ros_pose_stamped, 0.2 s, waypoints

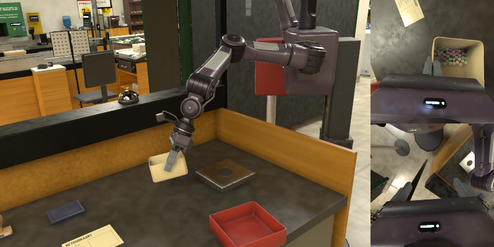R 306 37 585, 0 0 -100, 0 100 0, 110. L 562 618 136, 38 31 -87, 32 -93 -19, 3. Camera 315 1538 632, 18 -92 -34, -98 -17 -5
right_pose: {position: {x: 0.3064, y: 0.0372, z: 0.5848}, orientation: {x: 0.000, y: -1.000, z: 0.001, w: 0.001}}
right_gripper: {position: 0.1100}
left_pose: {position: {x: 0.5618, y: 0.6176, z: 0.1364}, orientation: {x: -0.957, y: -0.136, z: -0.218, w: 0.131}}
left_gripper: {position: 0.0027}

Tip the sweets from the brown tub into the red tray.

right_pose: {position: {x: 0.3063, y: 0.0374, z: 0.5849}, orientation: {x: 0.000, y: -1.000, z: 0.001, w: 0.001}}
left_pose: {position: {x: 0.5121, y: 0.6417, z: 0.1440}, orientation: {x: -0.959, y: -0.135, z: -0.191, w: 0.158}}
left_gripper: {position: 0.0000}
